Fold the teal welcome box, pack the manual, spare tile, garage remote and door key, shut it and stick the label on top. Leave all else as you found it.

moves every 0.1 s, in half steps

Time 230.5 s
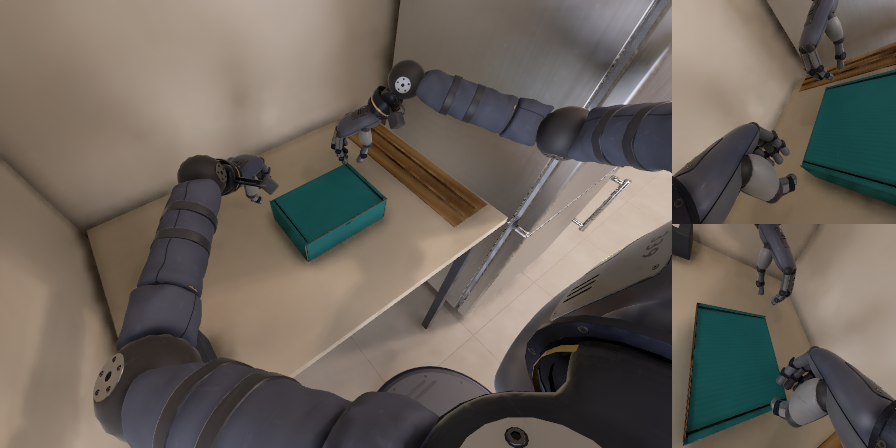C553 R506636405500600500400500509020t515529624i521564626m504564626r488565622l473567610e602596373 L453636377504598517481517403026t515471624i521427626m504433625r487432622l473430609e452588267

B476500500
B462500500
Lm500501500 B451500500
B444500500
B439500500
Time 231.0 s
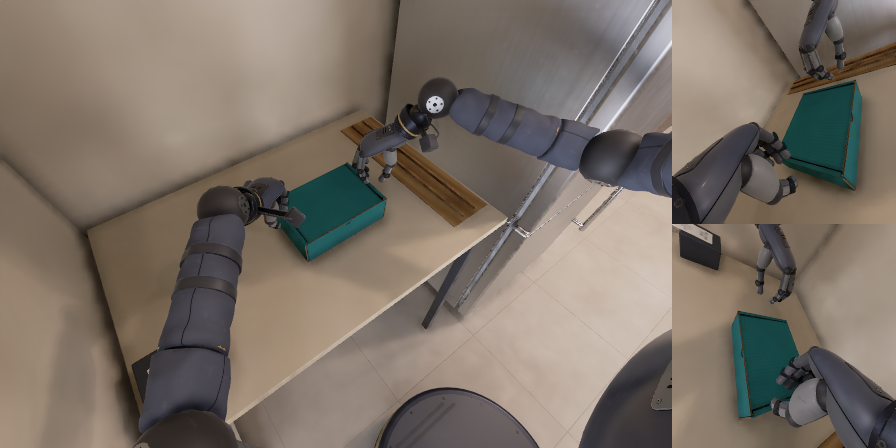C553 R520635385500600500400500509020t515529624i521564626m504564626r488565622l473567610e614596356 L468636357503598517481518403026t515473624i521432626m504433625r487432622l473430609e464588250

B438500501
B440500501
B445500501
B453500500
B465500500
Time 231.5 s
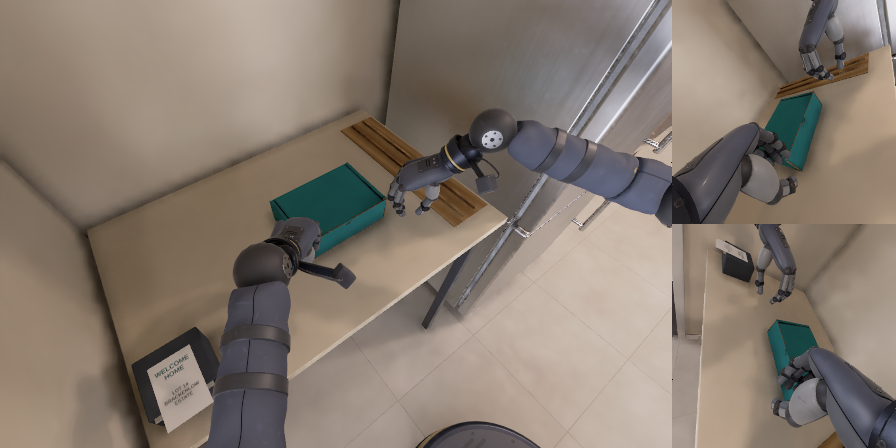C553 R536635362500600500400500509020t515529624i521564626m504564626r488565622l473567610e631596331 L483636335503598517481518403026t515473624i521432626m504433625r487432622l473430609e482588225

B478500500
B490500500
hold
hold
hold
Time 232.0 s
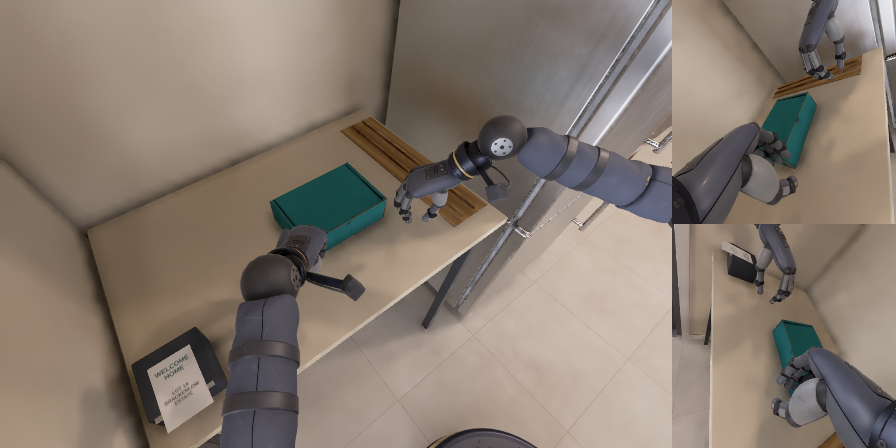C553 R539636358500600500400500509020t515529624i521564626m504564626r488565622l473567610e635596326 L486636331504598517481517403026t515473624i521432626m504433625r487432622l473430609e485588220

hold
hold
hold
hold
hold
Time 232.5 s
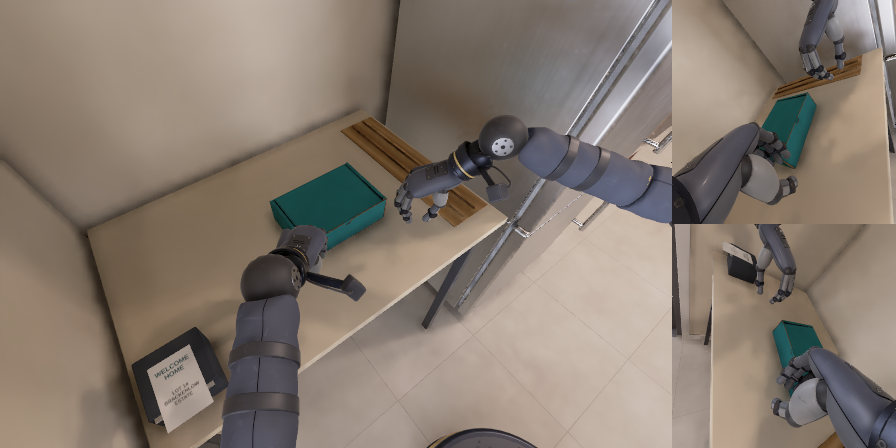C553 R539636358500600500400500509020t515529624i521564626m504564626r488565622l473567610e635596326 L486636330504598517481517403026t515473624i521432626m504433625r487432622l473430609e485588220

L502500501503500499500
L506502500505500497500
L508508502509498497500
L510512503516496495500
L511514504523494493500e518540472
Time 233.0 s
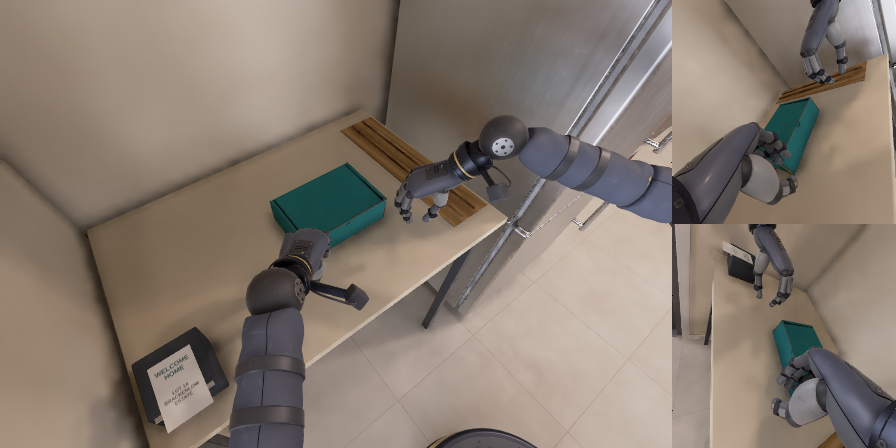C553 R539636358500600500400500509020t515529624i521564626m504564626r488565622l473567610e635596326 L488638331507596527484527405026t515473624i521432626m504433625r487432622l473430609e486591218

L511512499528490490500e526550466
L508514496531486489500e528552459
L497512489535482490500e530552453
L486512479536476493500e535554444
L473512466535470495500e541552438
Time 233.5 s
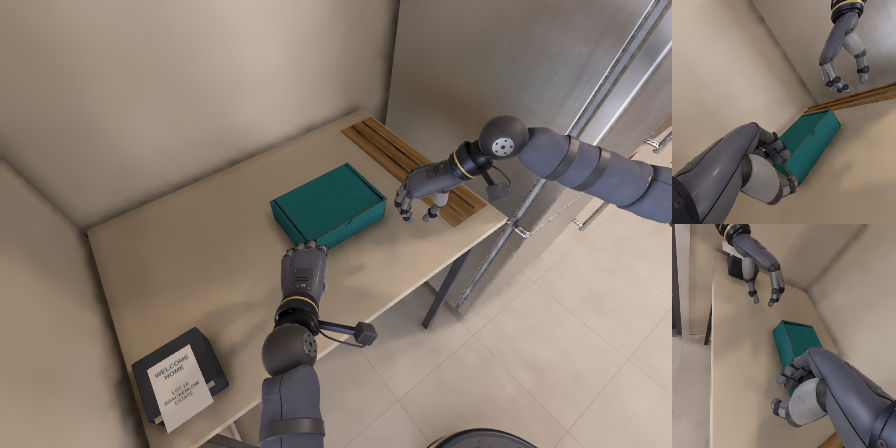C553 R539636358500600500400500509020t515529624i521564626m504564626r488565622l473567610e635596326 L487640329507583556503556417026t515473624i521432626m504433625r487432622l473430609e494605206

L459514451535464497500e546550431
L448512435534460500500e550544426
L439512417530456504500e551538422
L431514402525452506500e553532421
L429512388522450509500e553524423
